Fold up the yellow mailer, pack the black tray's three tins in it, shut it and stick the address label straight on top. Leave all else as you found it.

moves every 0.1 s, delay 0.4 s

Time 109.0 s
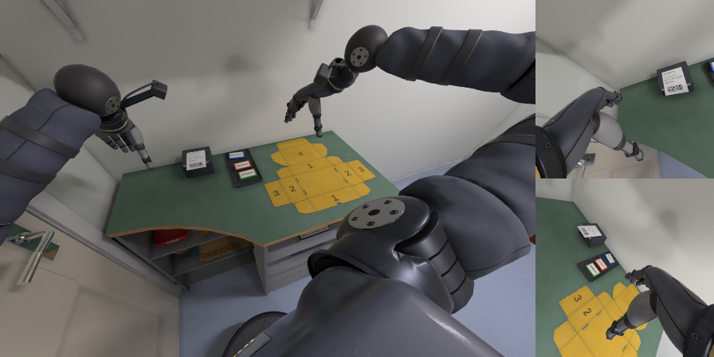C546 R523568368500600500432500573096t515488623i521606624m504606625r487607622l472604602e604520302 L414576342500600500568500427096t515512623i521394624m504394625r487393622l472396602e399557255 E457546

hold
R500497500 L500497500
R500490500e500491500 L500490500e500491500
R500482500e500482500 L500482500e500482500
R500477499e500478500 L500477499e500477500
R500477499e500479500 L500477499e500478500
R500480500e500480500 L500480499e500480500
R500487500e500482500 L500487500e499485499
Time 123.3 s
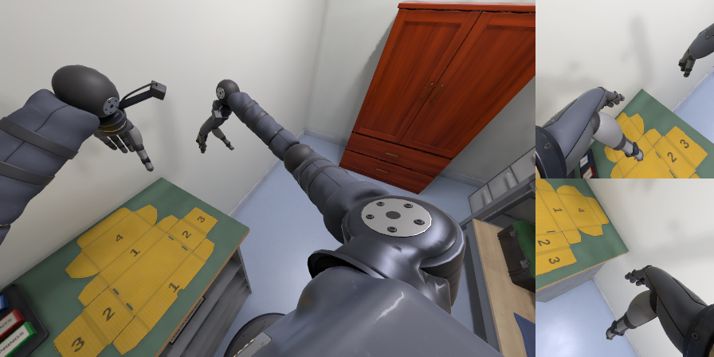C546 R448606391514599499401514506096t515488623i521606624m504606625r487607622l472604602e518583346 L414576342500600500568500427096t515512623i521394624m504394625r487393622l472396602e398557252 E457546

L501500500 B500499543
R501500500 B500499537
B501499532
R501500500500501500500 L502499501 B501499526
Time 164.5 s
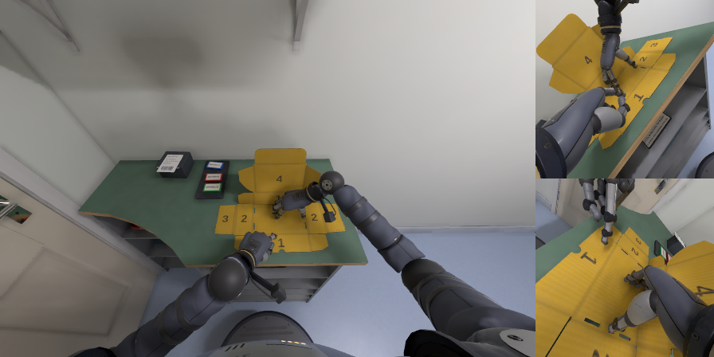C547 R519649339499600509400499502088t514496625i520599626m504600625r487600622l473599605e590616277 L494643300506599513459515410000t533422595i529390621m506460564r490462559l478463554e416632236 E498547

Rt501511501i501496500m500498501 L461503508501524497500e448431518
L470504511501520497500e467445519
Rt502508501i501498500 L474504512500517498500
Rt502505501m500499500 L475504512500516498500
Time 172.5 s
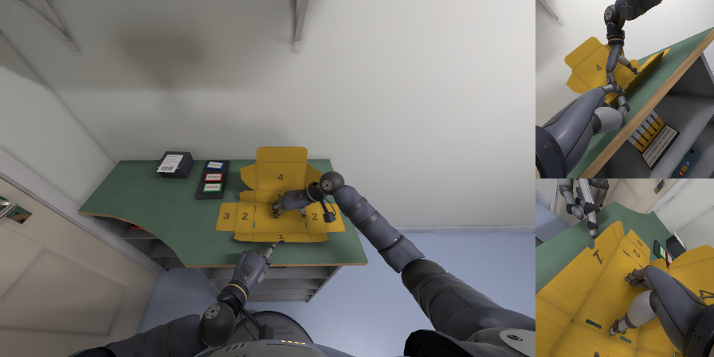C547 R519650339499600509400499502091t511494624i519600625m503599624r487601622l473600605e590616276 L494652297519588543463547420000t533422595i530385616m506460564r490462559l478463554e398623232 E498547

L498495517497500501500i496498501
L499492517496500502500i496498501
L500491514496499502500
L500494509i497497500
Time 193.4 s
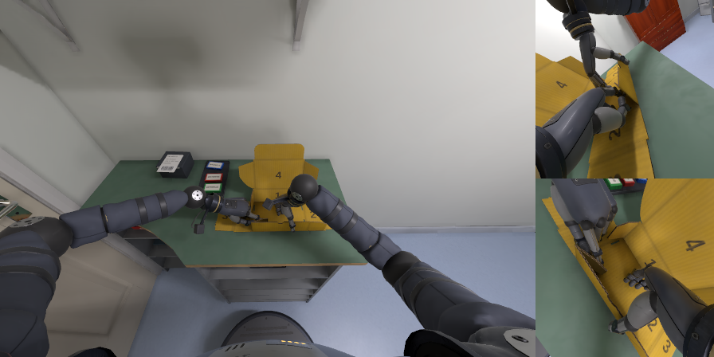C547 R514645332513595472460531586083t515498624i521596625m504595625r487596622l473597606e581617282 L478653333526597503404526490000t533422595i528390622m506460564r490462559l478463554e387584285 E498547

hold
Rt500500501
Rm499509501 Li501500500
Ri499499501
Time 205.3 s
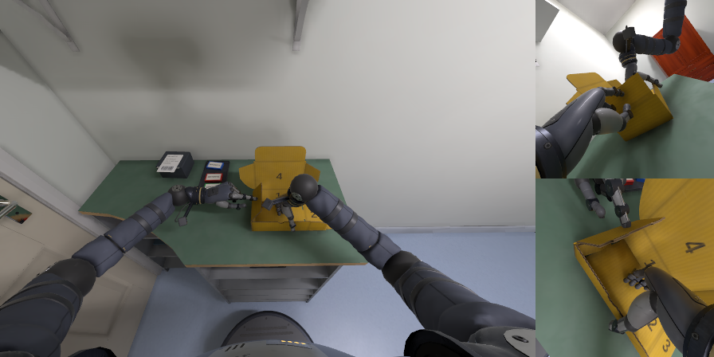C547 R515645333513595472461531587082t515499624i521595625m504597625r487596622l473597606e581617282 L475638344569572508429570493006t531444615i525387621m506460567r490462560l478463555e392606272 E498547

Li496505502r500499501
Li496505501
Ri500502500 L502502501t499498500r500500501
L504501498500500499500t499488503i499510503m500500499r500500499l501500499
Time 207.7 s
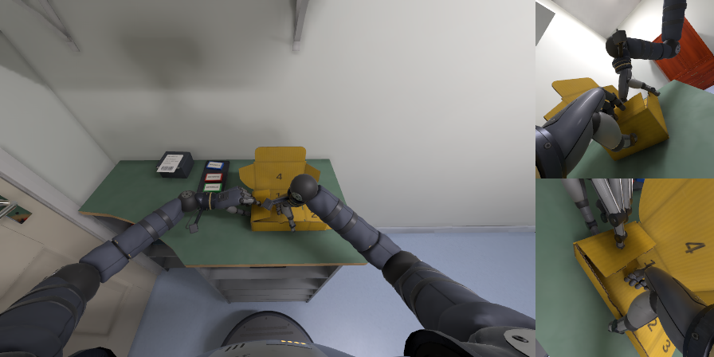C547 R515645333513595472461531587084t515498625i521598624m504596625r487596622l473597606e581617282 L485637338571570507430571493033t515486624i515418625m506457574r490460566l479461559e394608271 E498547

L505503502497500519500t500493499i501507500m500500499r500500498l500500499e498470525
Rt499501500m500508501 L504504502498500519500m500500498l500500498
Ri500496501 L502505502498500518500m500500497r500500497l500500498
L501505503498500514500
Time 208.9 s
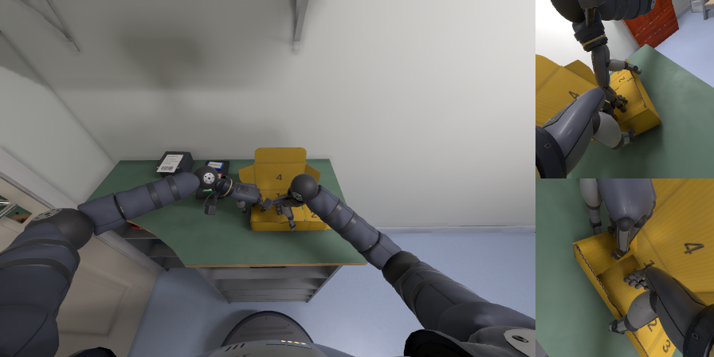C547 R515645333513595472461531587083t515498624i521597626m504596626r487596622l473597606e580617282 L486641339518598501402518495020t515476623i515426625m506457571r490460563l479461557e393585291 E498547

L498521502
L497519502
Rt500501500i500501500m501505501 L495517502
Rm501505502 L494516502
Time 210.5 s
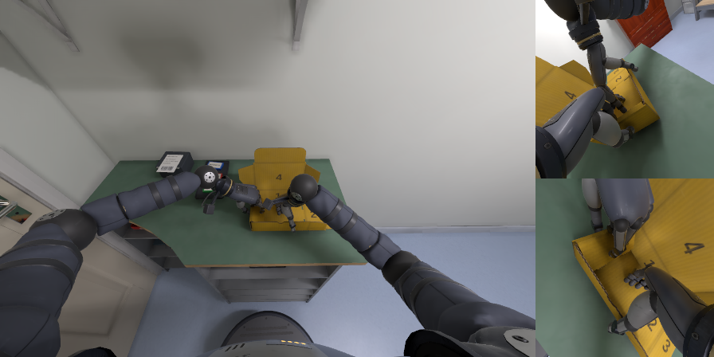C547 R514645333513595472461531587087t515495624i520597625m504597625r487599622l472599605e580617282 L485642339517599501401517499016t515472623i515427625m506455568r490460563l479461557e394586291 E498547

Rt500502500i501501499m499512500
Rt500503501i501500500m499512500
Ri501499501m499512500
Ri501498501m499513500
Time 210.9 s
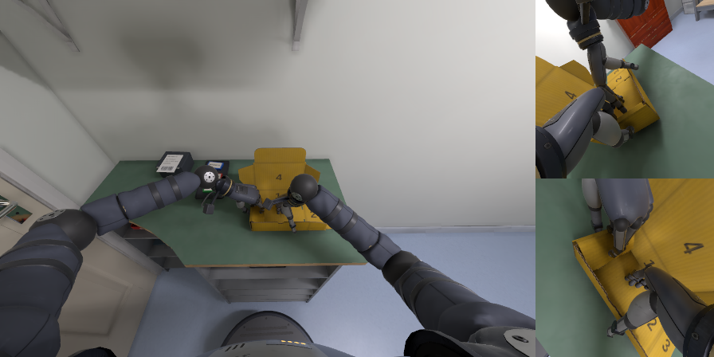C547 R514645333513595472461531587094t514491624i521603625m504597626r487600622l473599605e580617282 L485642339517599501401517499015t515472623i515427625m506455569r490460563l479461557e394586291 E498547

Rt500503501i501497501m499513500
Rt501504501m499504500r500495500l500498501
Rt501509502i500494502m500499500r500494500l500497502
Rt501514502i500491502m500497500
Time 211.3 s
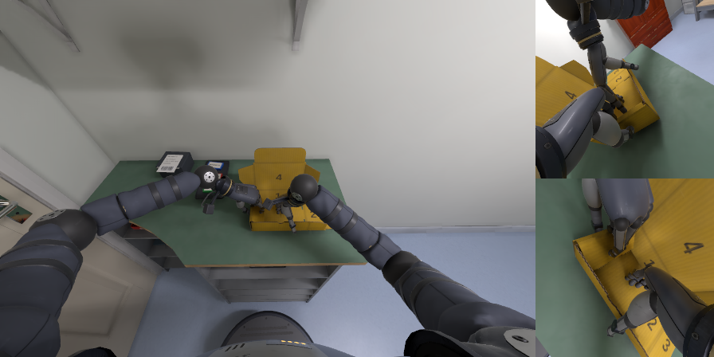C546 R514645333513595472461531587094t514492624i521603625m504598625r487600622l473599605e580617282 L485642339517599501401517498015t515472623i515427625m506455569r490460563l479461557e394586291 E498547

hold
Rt500507501m500497500r500499500
Rt499502500i500494501m500499500 Lt501497500
Rt499499500i500495501m500501500
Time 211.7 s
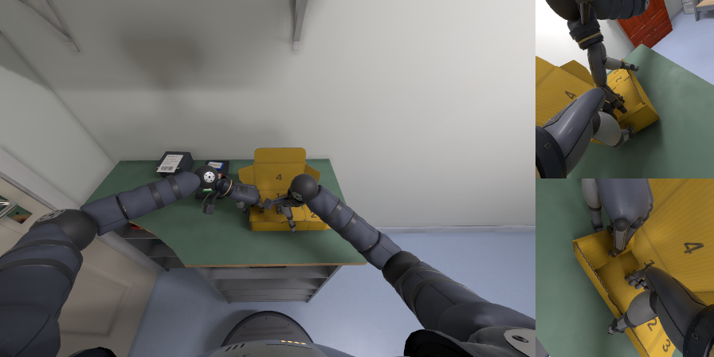C547 R514645333513595472461531587089t515496625i521602625m504597625r487595622l473596607e580617282 L485642339517599501401517499015t515472623i515427625m506456569r490460563l479461557e394586291 E498547

Rt500498500 Li501508499
Rt500498500i501496501
Rt500498500i501497501m500501500 Li500509499
hold
hold
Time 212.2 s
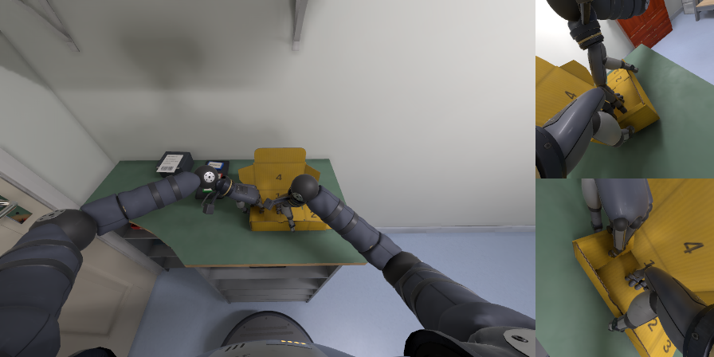C547 R514645333512595472460530587086t515498625i520603625m504595625r488594622l473595607e580618282 L485642339517599501401517499015t515471624i515427625m506455569r490460563l479461557e394586291 E498547

Lt500497499
Rt500504501i500495501 Li501507498
L497506502
Rt500504501
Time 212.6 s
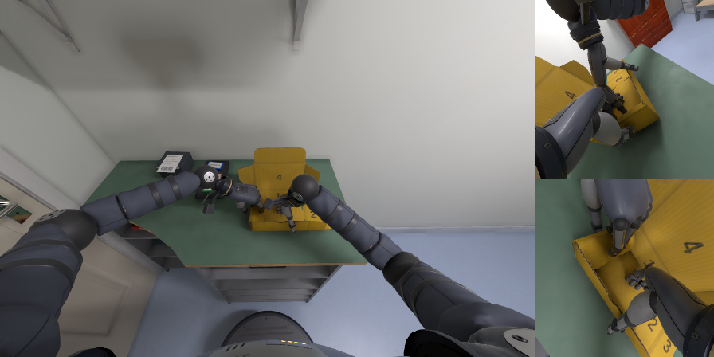C547 R514645333512595472460530587091t515493625i521603625m504596625r488594622l473595607e580618282 L485642339517599501401517499014t515471624i515429626m506455569r490460563l479461557e394586291 E498547

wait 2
Rt500503501i501496502
hold
L496506502
Rt500508501i500494501m500499500
Rt500512502i500491502m500497500
Rt500514502i500490502
Rt500507501i500492502m500499500
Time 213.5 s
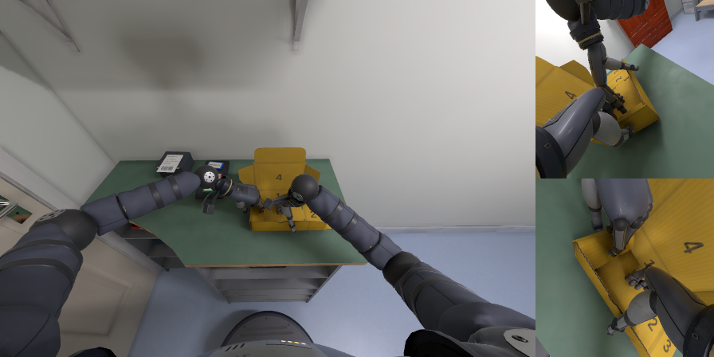C546 R514645333512595472460531587091t515494625i520603625m504596625r488594622l473595607e580618282 L485642339517599501401517499014t515471623i515429625m506456569r490460563l479461557e394586291 E498547

Rt499503500i501493501r500499500l500499501
Rt499501500i501493501
Rt499499500i501494501m500501500r500499500
Rt499498500i501495501
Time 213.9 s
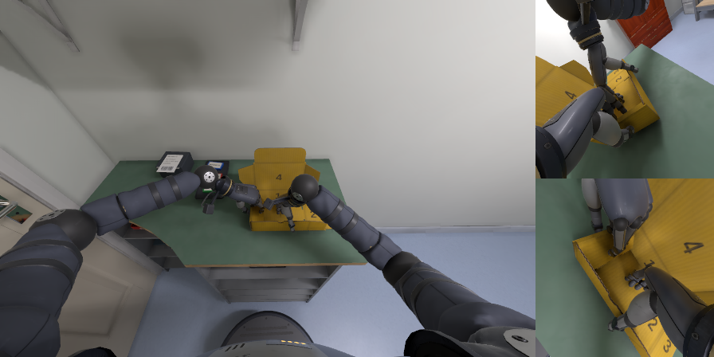C547 R514645333512595472460530587084t516499626i520603625m504594625r488594622l473595607e580618282 L485642339517599501401517499014t515471623i515429625m506455569r490460563l479461557e394586291 E498547

Rm500501500
Rt499500500i500496501m500501500
hold
Rt499500500 L497506502t500498500i500504500m500501501e499499500
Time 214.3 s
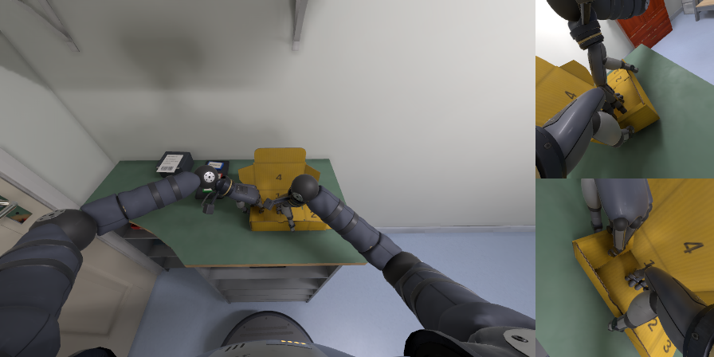C547 R514645333512595472461530587088t515496625i521603624m504594625r488593621l473593608e580618282 L485642339517599501401517499014t515471623i515429625m506455569r490460563l479461557e394586291 E498547

L498506502t500499500i500501500m500500501
Rm500501500 L499506502t500494499i501509499m500501505r500500503l500500502
Rt500501500 Lt502480494i503522494m500501502r500499500l500499500
Ri501497501 Lt503468487i505534487m500501500r500500497l500500498
Lt504468486m500500498r500500497
Lt504466484i503526488m500500498r500500497l501500498
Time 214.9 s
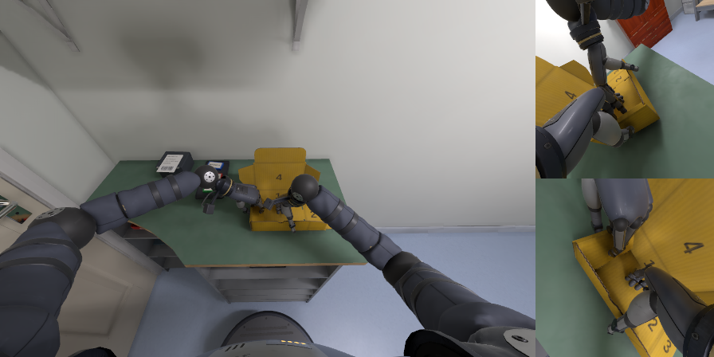C547 R514645333512595472461530587090t515494625i520603624m504595625r488593621l473593608e580618282 L485642339517599501401517499015t515472624i515428625m506455568r490460563l479461557e394585292 E498547

Lm500500498r500500497l501499498
Lt503468485m500500498l501499498
Lt503469486r500499497l500500498
Lm500501498l500500498
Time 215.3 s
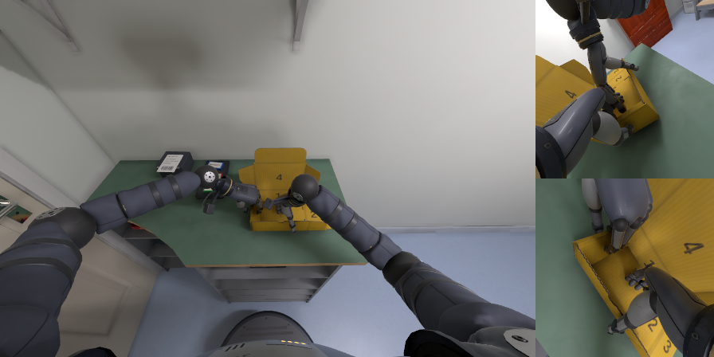C547 R514645333512595472461530587089t515495625i520602624m504596625r488593622l473593608e581618282 L485642339516599501401516498006t516468623i519439624m506455567r490460561l479460556e394585292 E498547

hold
hold
Lt504470486r499499499l500499499
hold
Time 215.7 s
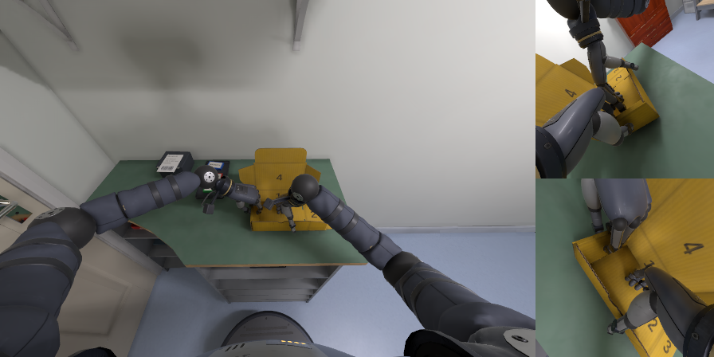C547 R515645333512595472461530587089t515494625i520602625m504596625r488593622l473593608e581618281 L485643339516599501401516498004t516466622i519439624m506454564r490459559l479460553e394585291 E498547

hold
L502501500
L503498500
L503495500
L503493500
hold
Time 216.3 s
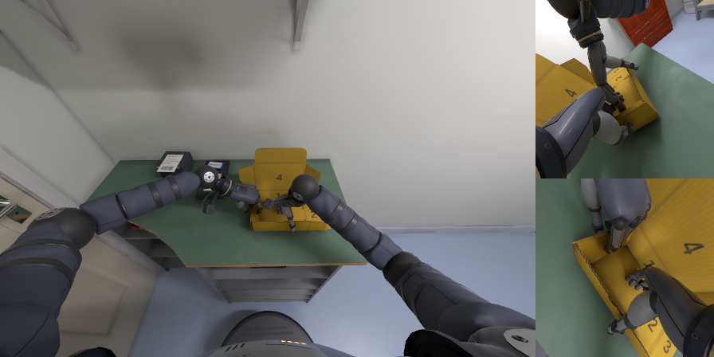C547 R515645333512595472461530587089t515494625i520602625m504596625r488593622l473593608e581618281 L485643339517599501401517498003t517465622i519439624m506455563r490458556l478459551e394585291 E498547

Rt500501500
hold
Lt505470485r500499499
hold
hold
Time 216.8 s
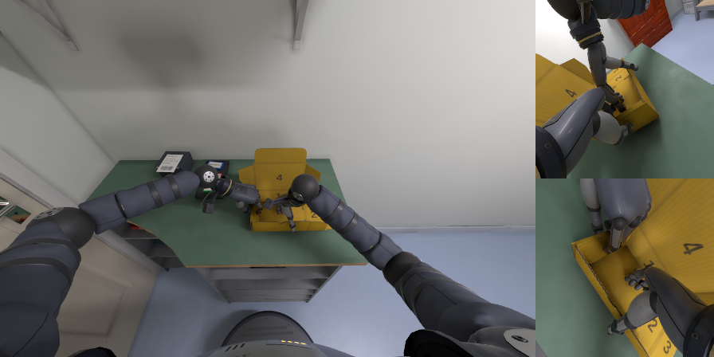C547 R515645332512595472460530587089t515494624i520601625m504596625r488593622l473593608e581617281 L485642338516599500401516498003t517465623i519439624m506455563r490458556l478459551e394585291 E498547

hold
L503498501t502484494i500514495
L503502501t499500500i500501500
L503505501t500501500i500499500
L503509502t500502500i501498500
L502512502
L501514502
L501516501
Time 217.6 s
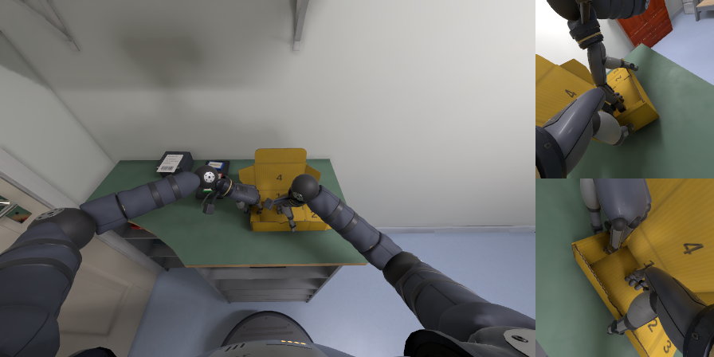C547 R515645333512595472461530587089t515494624i520601625m504596625r488593622l473593608e581618281 L485642339517599501401517498006t516468623i518437625m506455563r490457556l478459551e394585291 E498547

L500518501t501496499
L499518501t499499500i497497500m500502515r500503510l501502508
L499518501t499494499i497502499m500502514r500502509
Lt500487497i499509497m500501511r500501504l500501503
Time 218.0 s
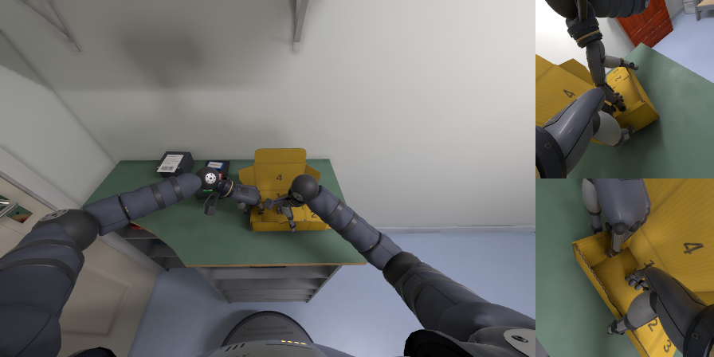C546 R515645333512595472461530587090t515494624i520602624m504596625r488593622l473593608e581618282 L486644340517598502402517498012t516472624i519435625m506455560r490457556l478459551e395587292 E498547

Ri501495501m500499500r500499500l499501500 Lt500480495i501518495m500499507r500499497l500500498
Lm500499504r500500497
Lt500484495i501510497m500500504r500500497l501499498
Lt500489497i501503499m500500503r500499497l501499498
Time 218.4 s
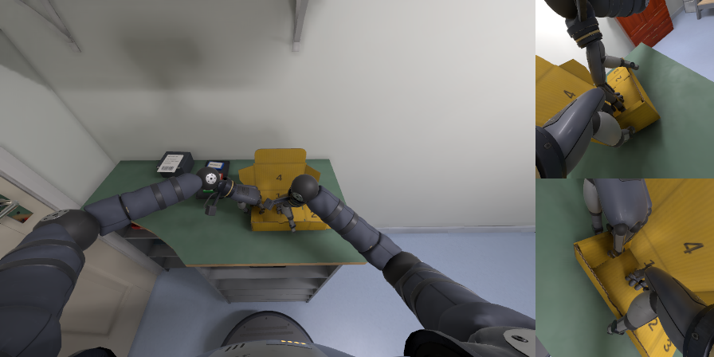C546 R515645333512595472461530587090t515494624i520603624m504596625r488593622l473593608e581618282 L486644340517598503402517498012t516472624i516433625m507457561r490460563l479461558e395587292 E498547

Lt499493498i500499500l501499498
Lt499495499i500497501r500499498l500500498
Lt499496499i499497501m500501505l500499499
Lt499497500i499497501m500501506r500499500
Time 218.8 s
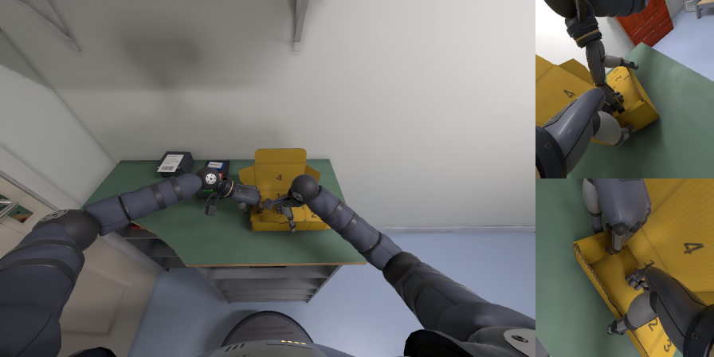C546 R515645333512595472461530587090t515494624i520603624m504595625r488592621l472593608e581618282 L486644340517599503401517498008t516471624i516440623m507455560r490459560l479460555e395587292 E498547

Lt499498500i500497501m499501508r500500502l500500501
Lt499498500m499501509r500501503l500501502
Li500499500m500501510r500501503l500501503
Lt500498500i500499500m500501511r500501503
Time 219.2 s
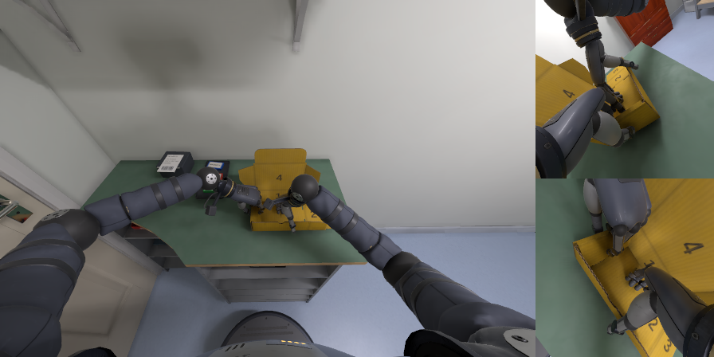C546 R515645333512595472461530587090t515494624i520603624m504595625r488592621l472593608e581618282 L486644340517599502401517498012t516472624i516436624m507455559r490458558l479459553e395587292 E498547

Lm500501511l501501502
Lt499499500r500500502
Lm500501511l500500502
Lm500501512r500500502
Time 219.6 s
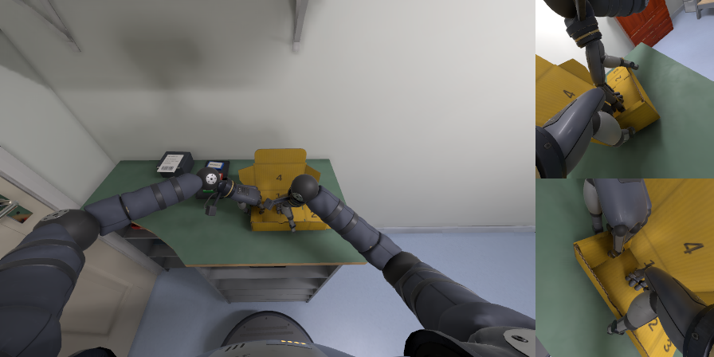C546 R515645333512595472461530587090t515494624i520603624m504595625r488592621l472593608e581618282 L486644340517598503402517498014t516473624i515432625m507456560r490459561l478460555e395587292 E498547

L498516501497500500500l500500501
L498514500t500496499i500503499
L499514500t501485496i502514497m499499509r500500499l501500499
L499514500498500500500t503473490i504526491m499499506r500500497l500500498
Lt504466485i505532486m500499504l501500498
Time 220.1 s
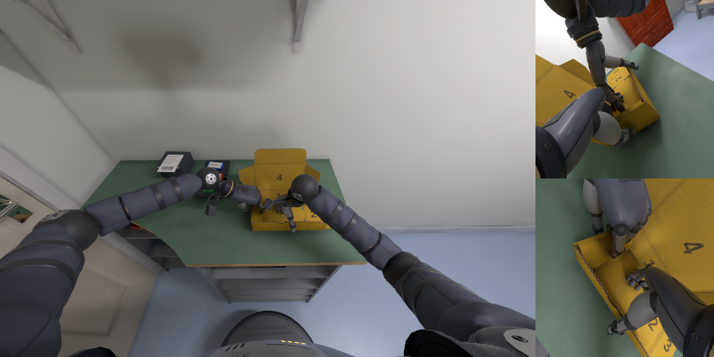C546 R515645333512595472461530587090t515494624i520603624m504595625r488592621l472593608e581618282 L486644340518598503402518498015t515474625i515431625m507457561r490459563l478460558e395587292 E498547

Lm500499502r500500497l501500498
Lt504467485i504523488m500500502r500500497l501499498
Lt504467485m500501502l500500498
Li504522489r499500497l500500498
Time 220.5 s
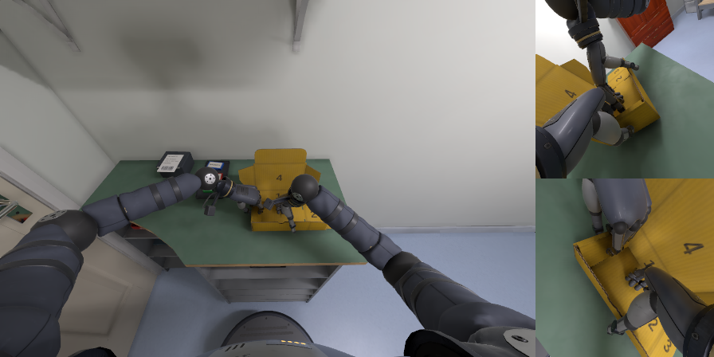C546 R515645333512595472461530587090t515494624i520602624m504595625r488592621l472593608e581618282 L486643340518598503402518498007t515470624i517440624m506456563r490459563l479460557e394587291 E498547

Ll500500498
Lm500501501r500499498l500499498
hold
hold
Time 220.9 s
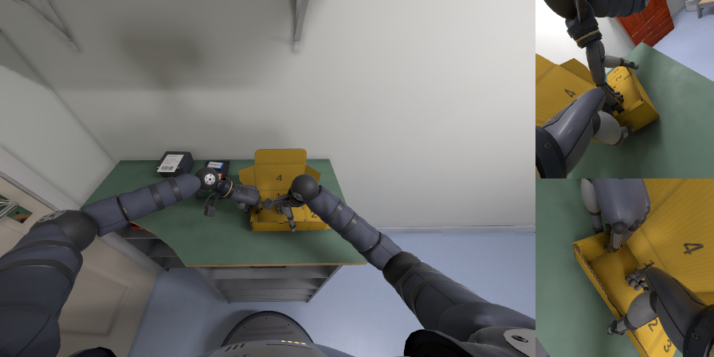C546 R515645333512595472461530587090t515494624i520602624m504595625r488592621l472593608e581618282 L485644339517598503401517498004t515468623i517445622m507454561r491460559l479460554e394587291 E498547

L501510501r499499499l500499499
L501506501
L500502501
L500499501
L501496501
L501493501
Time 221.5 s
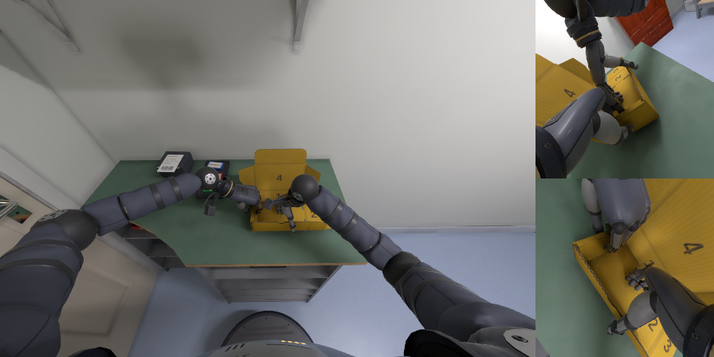C546 R515645333512595472461530587090t515494624i520602624m504595625r488592621l472593608e581618282 L485643339516599502401516498004t515468623i517444623m507453561r490458556l478459551e395586291 E498547

L501492501
Lt505465484i506527486r500499500
hold
hold
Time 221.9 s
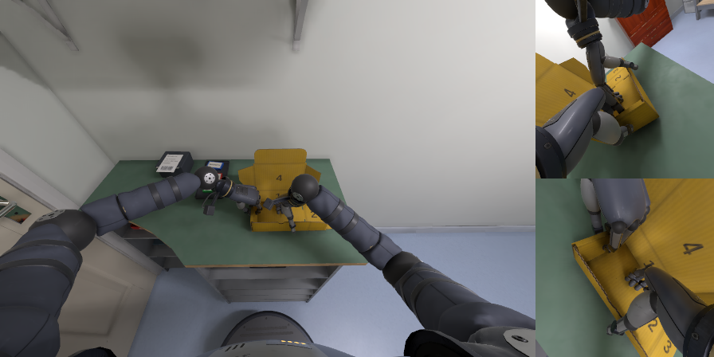C547 R514645332512595472460530587090t516493624i520601624m504595625r488592621l472593608e581617281 L485643338516599501401516498003t515467623i516444623m507454562r490458556l478458551e394586290 E498547

hold
hold
hold
L501500502e500497501
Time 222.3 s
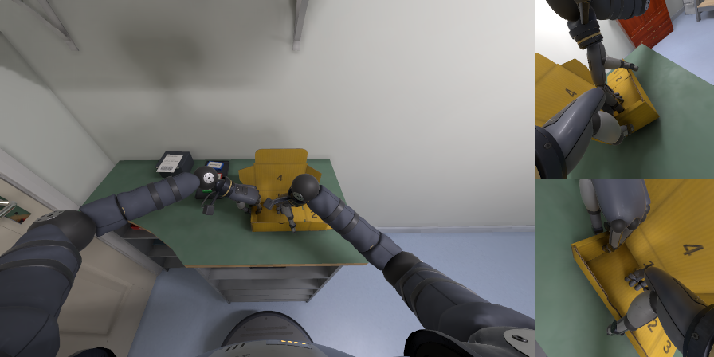C547 R515645332512595472460530587090t515493624i520600625m504595625r488592621l472593608e581617281 L485642338517598501402517498003t515467624i516444624m507455562r490457556l478458551e394586290 E498547

L500505502e501499501
L501508501
L500511501
Ri501498501 L500515501
L500519501
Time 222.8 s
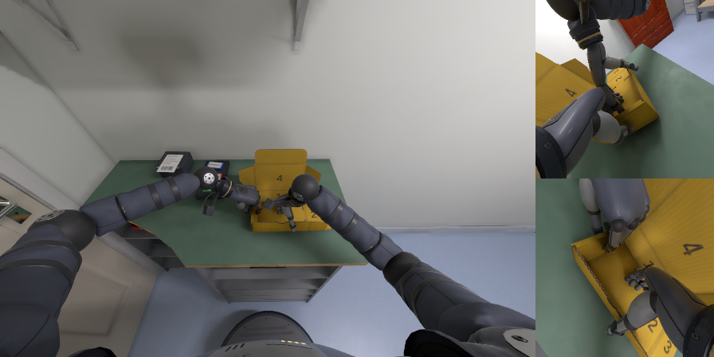C547 R515646332512595472461530587090t515493624i520600625m504595625r488592621l472593608e581618281 L485643338518598501402518498003t515467624i516444624m507455562r490457556l478458551e394586290 E498547

Rt500502500i501496501r500499500l500499500 L500519501
Rt500501500i501497501m500504500r500508500l500507497
hold
hold
